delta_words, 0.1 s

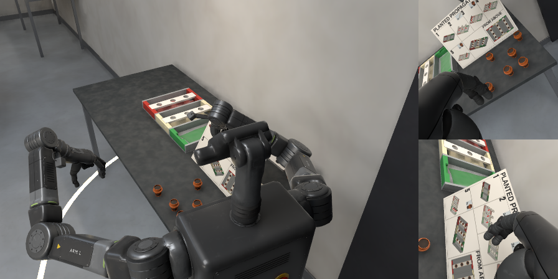R 32 824 1123, 0 100 -1, 5 1 100, 68, tips 15 5 124, 23 88 126, 6 88 125, -10 40 66, -21 39 60. L -408 824 903, 0 100 -1, -80 0 -60, 72, tips 15 -3 124, 24 -90 126, 6 -90 125, -10 -40 66, -21 -39 60. Base. Camera 1157, 0 59 81, 100 -1 0

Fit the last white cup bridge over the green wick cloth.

R left 1 tipaway 0t500500500i500500500m500500501r500500500l499500500 L left 1 close 1t500500500i500499500m500499500r500500500l500500500 B500471539
